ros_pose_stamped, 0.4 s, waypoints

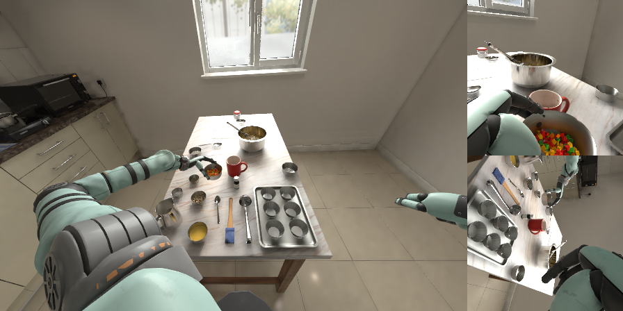R 469 -59 1135, 61 10 -79, -16 99 0, 31, tips 13 10 104, 13 69 105, 5 37 62. L 359 516 944, 35 -67 -65, -88 -47 1, 76, tips 12 7 104, 18 -82 105, 3 -79 106. Head 46 36. Camera 93 65 1432, 52 58 -62, 72 -70 -5
right_pose: {position: {x: 0.4687, y: -0.0587, z: 1.1350}, orientation: {x: -0.076, y: 0.943, z: 0.025, w: 0.323}}
right_gripper: {position: 0.0306}
right_thumb: {thumb_x: 0.0129, thumb_y: 0.0096, thumb_z: 0.1042}
right_index: {index_x: 0.0128, index_y: 0.0688, index_z: 0.1052}
right_middle: {middle_x: 0.0055, middle_y: 0.0369, middle_z: 0.0622}
left_pose: {position: {x: 0.3588, y: 0.5161, z: 0.9436}, orientation: {x: 0.781, y: -0.463, z: 0.357, w: 0.220}}
left_gripper: {position: 0.0757}
left_thumb: {thumb_x: 0.0122, thumb_y: 0.0074, thumb_z: 0.1041}
left_index: {index_x: 0.0175, index_y: -0.0824, index_z: 0.1047}
left_middle: {middle_x: 0.0033, middle_y: -0.0794, middle_z: 0.1060}
head: {pan: 0.800, tilt: 0.621}

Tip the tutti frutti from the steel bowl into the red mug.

right_pose: {position: {x: 0.4693, y: -0.0591, z: 1.1349}, orientation: {x: -0.076, y: 0.943, z: 0.025, w: 0.323}}
right_gripper: {position: 0.0305}
right_thumb: {thumb_x: 0.0131, thumb_y: 0.0094, thumb_z: 0.1042}
right_index: {index_x: 0.0129, index_y: 0.0693, index_z: 0.1052}
left_pose: {position: {x: 0.4256, y: 0.5718, z: 0.9452}, orientation: {x: 0.837, y: -0.465, z: 0.249, w: 0.147}}
left_gripper: {position: 0.0608}
left_thumb: {thumb_x: 0.0132, thumb_y: -0.0110, thumb_z: 0.1069}
left_index: {index_x: 0.0176, index_y: -0.0685, index_z: 0.1059}
left_middle: {middle_x: 0.0036, middle_y: -0.0732, middle_z: 0.1056}
